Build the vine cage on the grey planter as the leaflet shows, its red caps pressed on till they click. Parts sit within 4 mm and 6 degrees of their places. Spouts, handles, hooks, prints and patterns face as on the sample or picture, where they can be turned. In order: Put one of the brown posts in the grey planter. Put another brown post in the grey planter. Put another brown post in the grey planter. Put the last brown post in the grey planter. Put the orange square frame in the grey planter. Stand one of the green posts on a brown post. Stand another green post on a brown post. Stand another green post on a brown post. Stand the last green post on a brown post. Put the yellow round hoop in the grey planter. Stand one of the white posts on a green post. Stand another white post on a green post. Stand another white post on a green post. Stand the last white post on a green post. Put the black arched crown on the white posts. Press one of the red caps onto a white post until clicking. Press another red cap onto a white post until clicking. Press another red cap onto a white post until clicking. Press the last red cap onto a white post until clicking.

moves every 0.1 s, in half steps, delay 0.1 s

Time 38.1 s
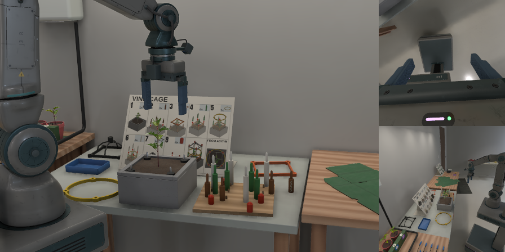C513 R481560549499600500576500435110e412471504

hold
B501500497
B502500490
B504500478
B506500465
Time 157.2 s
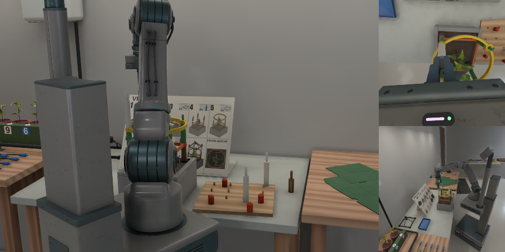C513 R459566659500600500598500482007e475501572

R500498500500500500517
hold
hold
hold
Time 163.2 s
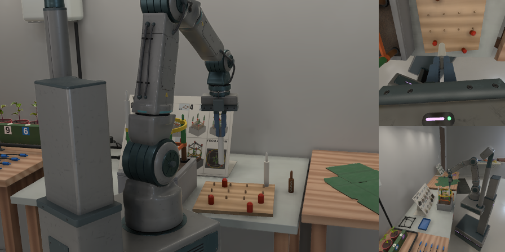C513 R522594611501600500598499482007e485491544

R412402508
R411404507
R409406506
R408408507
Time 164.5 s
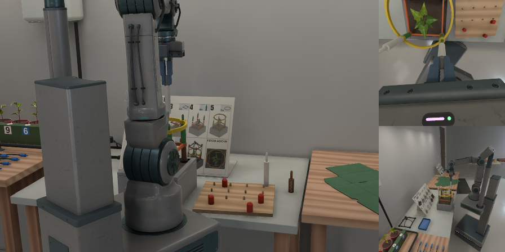C513 R481553615500600500598500482007e471489527

R500514500
R500528500
R502538501
R502540501
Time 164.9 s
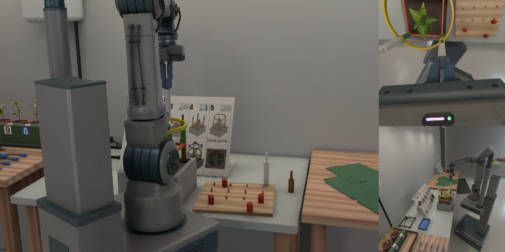C513 R481557615500600500598500482007e471489528

R500540500
R500538500
R500532500
R500532500
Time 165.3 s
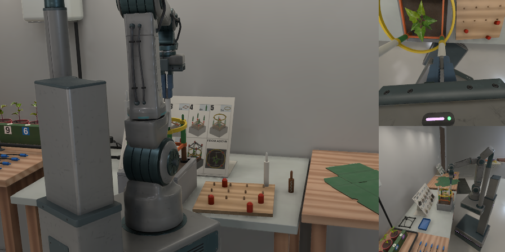C513 R481564615500600500598500482007e472489529

R500530500
R500524500
R500512500
R500502500
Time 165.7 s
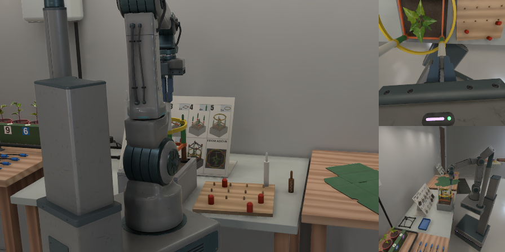C513 R481566615500600501598500482007e472489529

R500500500
hold
hold
R500500500500500500517
hold
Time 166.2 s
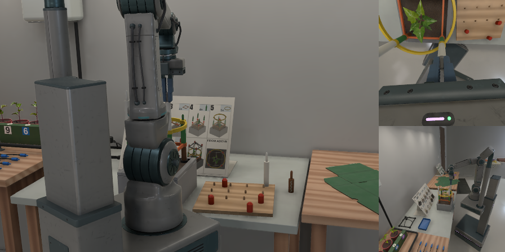C513 R481566615500600500598500482007e472489529

hold
hold
R500492500
R500478500
R504458501
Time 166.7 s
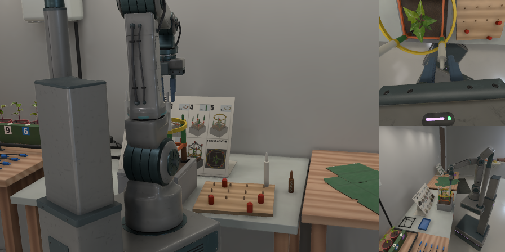C513 R481566615500600500598500482024e472489529

R508438503
R528448512
R560486526
R589530536
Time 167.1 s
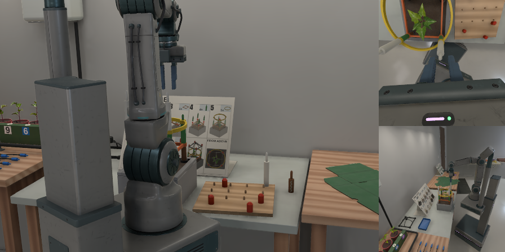C513 R483556616500600500598500482024e472489528

R603558541500502500500
R603568541500504500500
R603574541
R602576538500502500500
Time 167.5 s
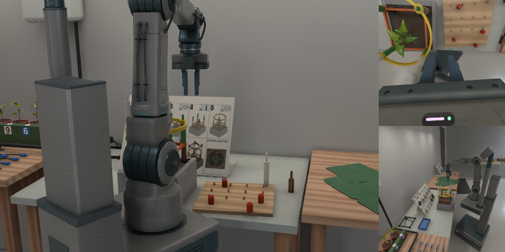C513 R502565623500600500598500480024e479490540

R602578536
R600578534503504499500
R599580536
R600580534501504498500
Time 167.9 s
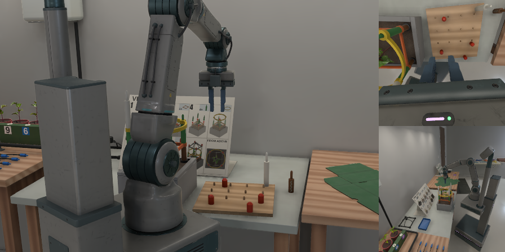C513 R523581630500600500598500479024e490494554

R598582533
R598584533500504500500
R597584532
R592582529
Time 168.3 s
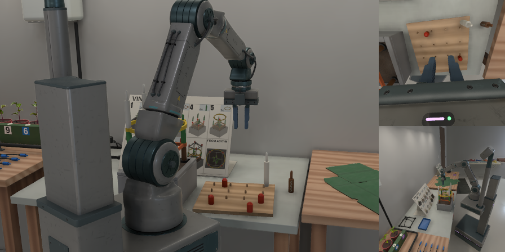C513 R543597637500600500597500477024e503503567

R586578527501502498500
R567564519
R543548512
R520526506
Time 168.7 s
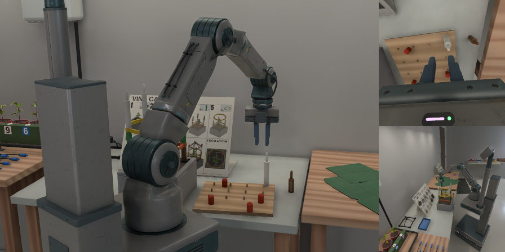C513 R559612642500600500597500475024e516515577

hold
R502502501
hold
hold
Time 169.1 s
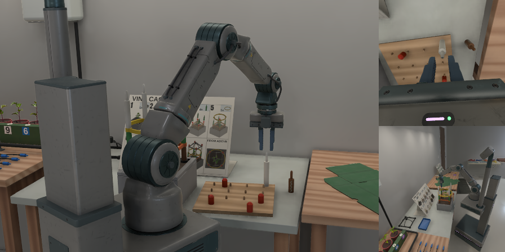C513 R563616643500600500597500475024e518518579

R498512499
R498522499
R498534499
R500536500
R500534500
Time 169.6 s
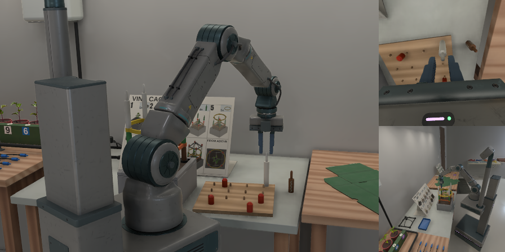C513 R563620643500600500597500475024e518519580

R500526500
R500516500
R500508500
hold
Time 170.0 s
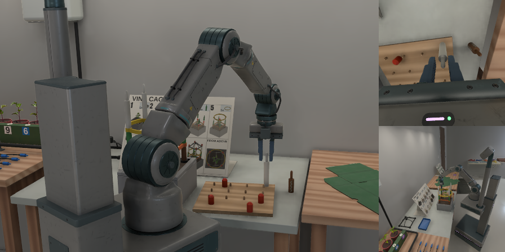C513 R563626643500600500597500475024e520521581

hold
R500500500500500500476
hold
hold
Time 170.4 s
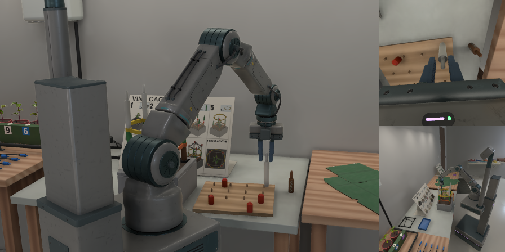C513 R563627643500600500597500475009e520521581

hold
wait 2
R500482500
R496462499
R474430502
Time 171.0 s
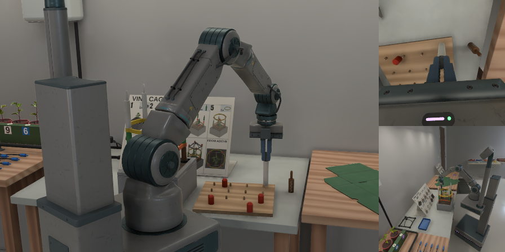C513 R563625643500600500597500475007e520521581

R450410502
R427394504
R415394505
R406396506
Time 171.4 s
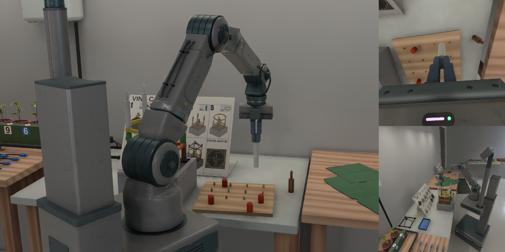C513 R552606643500600500597500475007e512512576

R402400506
R400400504
R399402506
R397406505
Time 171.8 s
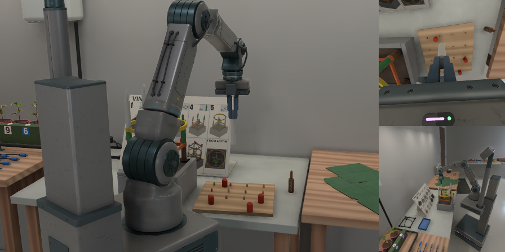C513 R532586645500600500597500475007e499503569

R395408505
R395408505
R393410507
R397418505
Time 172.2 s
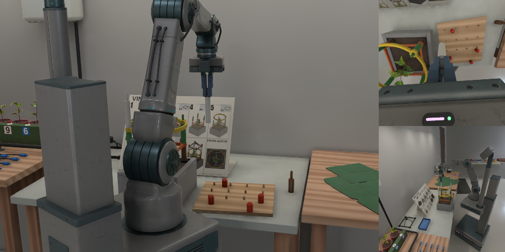C513 R513569646500600500597500475007e489497562

R405428505
R427450504
R453472504
R477490501
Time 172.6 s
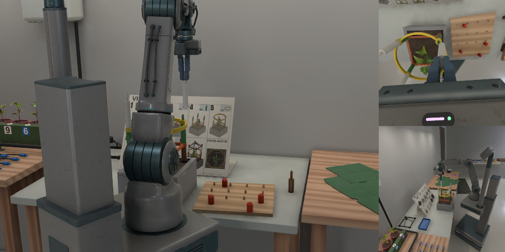C513 R494554648501600500597499475007e483496560

hold
hold
hold
hold
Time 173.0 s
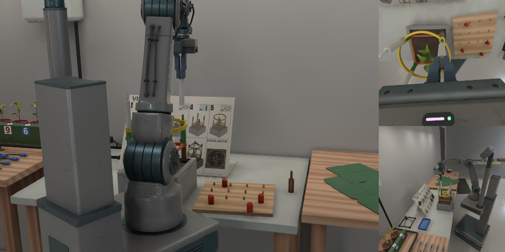C513 R491553648500600500597500475007e482496560

hold
R503500499
hold
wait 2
R500514500
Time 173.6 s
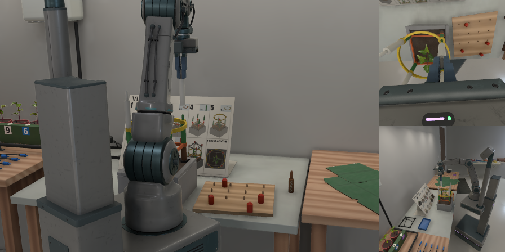C513 R492553648500600500597500475007e483496560

R500528500
R500538500
R502540501
R502540501
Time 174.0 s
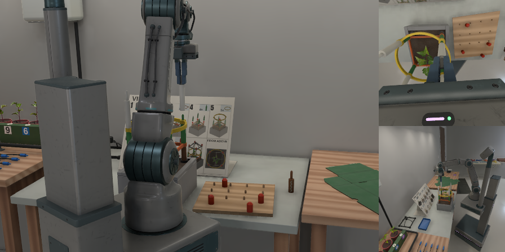C513 R492559648500600500597500475007e483496560

R500538500
R500534500
R500536500
R500534500
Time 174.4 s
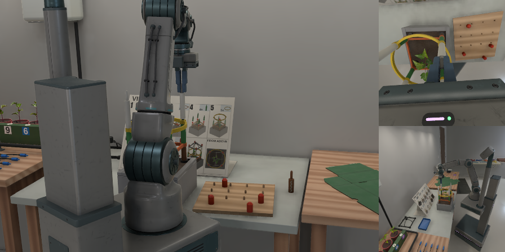C513 R492566648500600500597500475007e483496561

R500526500
R500516500
R502506501
R500502500
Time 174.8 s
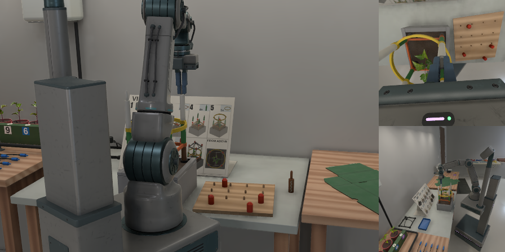C513 R492566648500600501597500475007e483496561

R500502500
R500502500500498500500
hold
hold
R500502500500500500518
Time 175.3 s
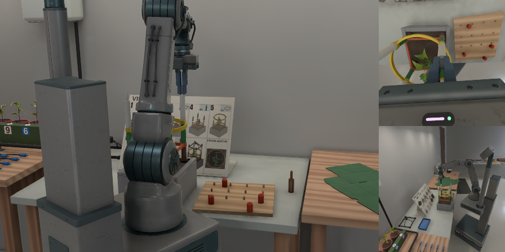C513 R492566648500600500597500476007e483496561

hold
hold
hold
R500498500
R500484500
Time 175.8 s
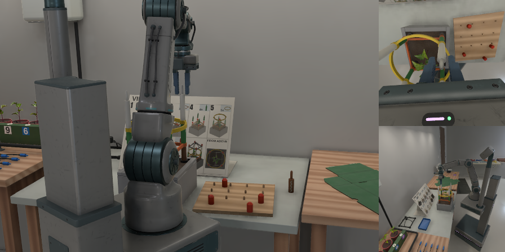C513 R492567648500600500597500476025e483496561

R501466498
R505440493500502500500
R515422486503506499500
R543422466504512498500
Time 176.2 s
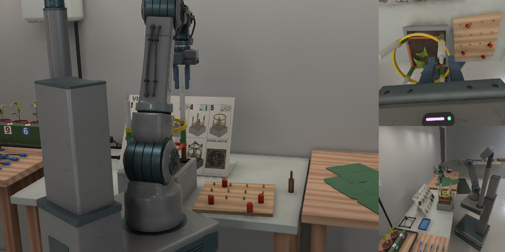C513 R492560648500600500597500475025e483495560

R570434444507520497500
R591454427509528497500
R599468420512536496500
R602482417513540495500
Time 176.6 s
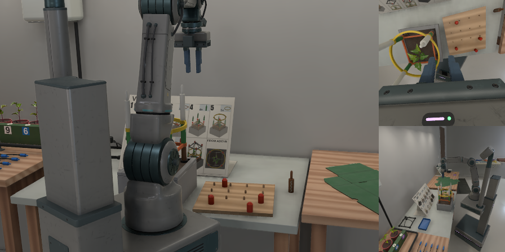C513 R502547640502600504594500466025e482492549

R606488415513542492518
R609492415512542489500
R609496415512540489500
R608500416511540488500
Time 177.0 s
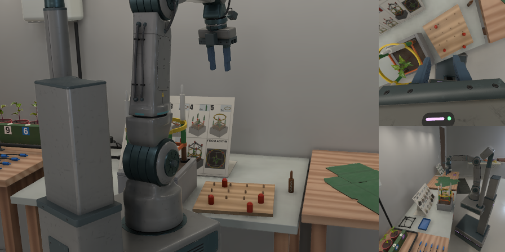C513 R526544620510599513578500438043e479489535

R609500415511542488500
R609500415509542487500
R610502413509542487500
R610504413507542486500
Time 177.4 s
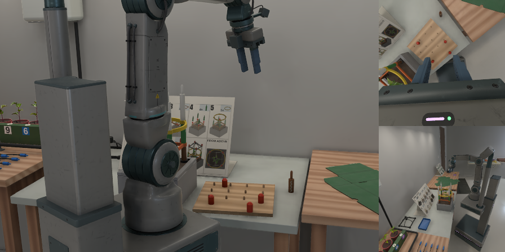C513 R545544605520597516560501420043e476489528

R610506413505542486500
R610506413505542486500
R610506413504540483500
R609506412504540483500
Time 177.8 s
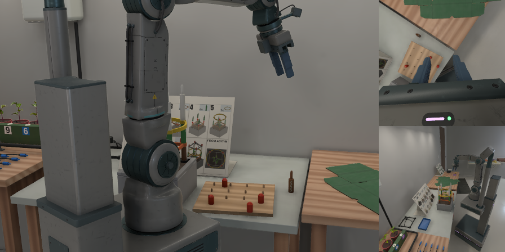C513 R570545585535593512531500405043e477489527

R609506412501542484500
R610506413501542484500
R609508412500540483500
R608508409499538484500
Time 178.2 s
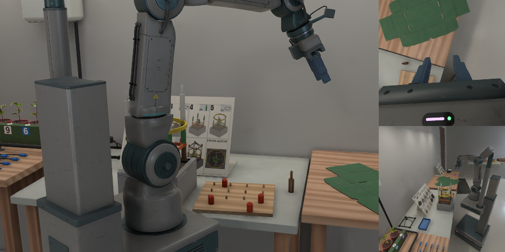C513 R592546566547588501502500400043e483489531

R607510411497536486500
R603510420498528489500
R592510429498518492500
R567510449
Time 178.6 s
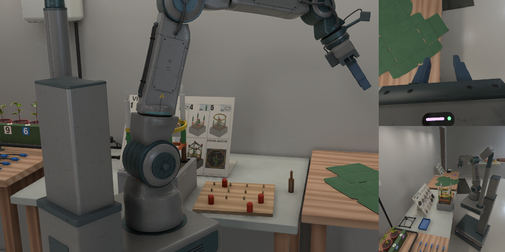C513 R610548550553584489480500402043e496492536

R541510468499502497500
R517504485
hold
hold
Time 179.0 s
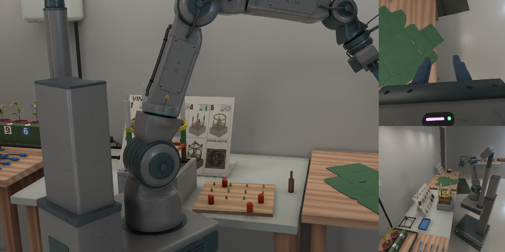C513 R623550540555582485474500403043e503494538

hold
hold
hold
R499500502
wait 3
B500500501
B500500504
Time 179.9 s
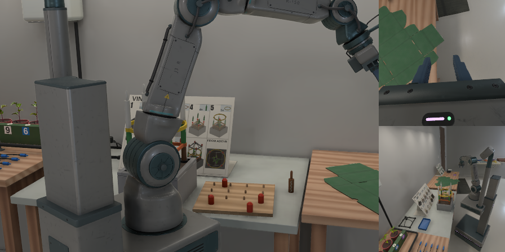C513 R623550540555582486475500403043e503494538

B500500510
B500500517
B500500524
R499500502 B499500529
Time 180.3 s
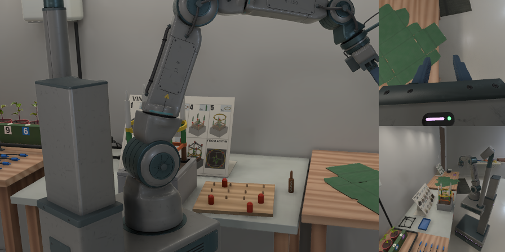C513 R622550544555582487477500403043e503494539

B499500533
R499498502 B500500538
B500500544
R501500503 B500500548
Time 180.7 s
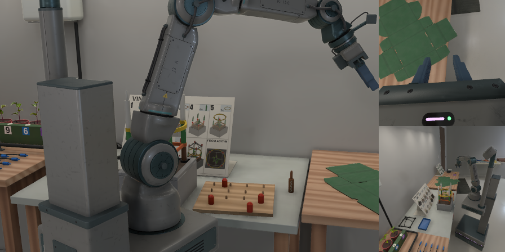C513 R618549561556582493487500401043e500494543

B499500553
B500500558
B499500562
R499500502 B500500566
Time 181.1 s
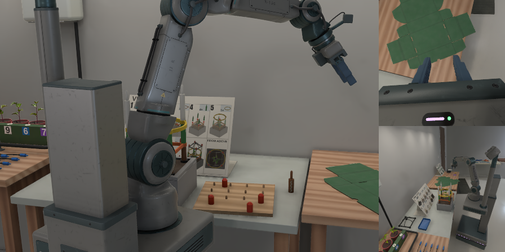C513 R609550584557582501503500400043e496494548

B499500570
B499500575
B499500577
B500500581
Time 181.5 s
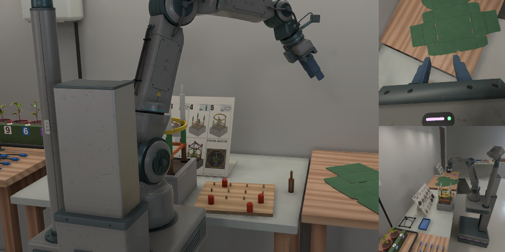C513 R593550612555582513522500403043e489494554

B500500584
B499500586
B499500588
B499500590
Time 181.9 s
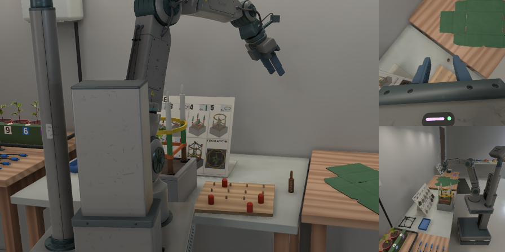C513 R567550640551582525544500410043e480494559

R499500502 B499501592
B499501592
B499501593
B499501594
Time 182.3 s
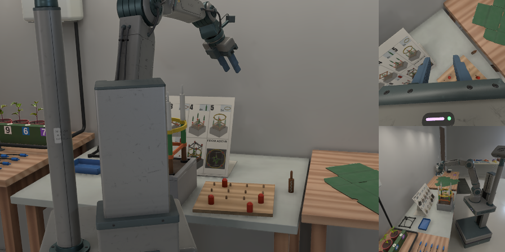C513 R536550660544582536563500423043e468494562

B499501594
B499501594
B499501593
B499501592
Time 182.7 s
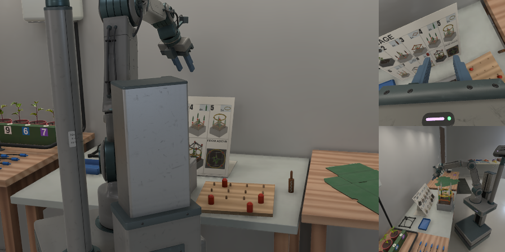C513 R491550675532582547583500444043e456494561

B499501590
B499501588
B499501586
B499501584
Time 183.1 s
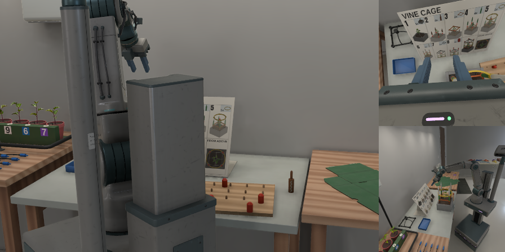C513 R451550677519582554594500467043e445494558

B499501581
B499501578
B499501574
B499501571
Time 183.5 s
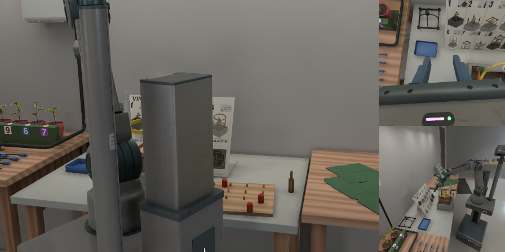C513 R415550670506582556599500489043e436494553

B499501566
R503500499 B499502562
B499502557
R502500501 B499502553
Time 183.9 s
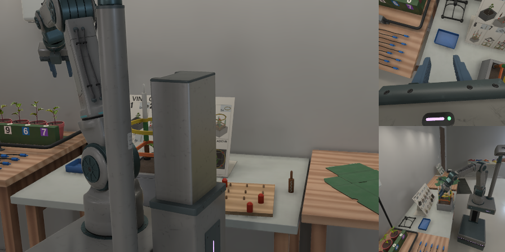C513 R387550658496582557600500508043e429494547

B499502549
B499502544
B499502538
R502500501 B499502533
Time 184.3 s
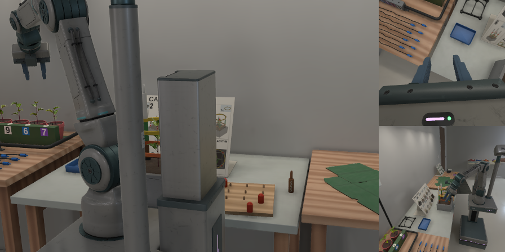C513 R369550647488582556598500521043e425494542

B499502528
B499502522
B499502516
R502500501 B499502511
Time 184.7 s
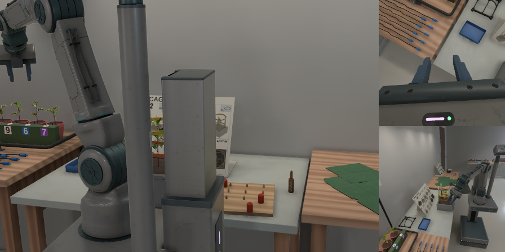C513 R359550640484582555596500528043e423494539

hold
B504502497
B514502486
B526501472
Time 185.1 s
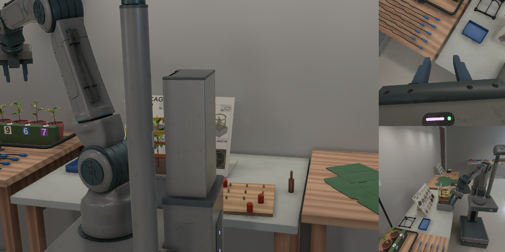C513 R358550638483582554596500530043e422494538

R496502502 B538500454
B548498439
R502500504500502500500 B557497432
B564496426
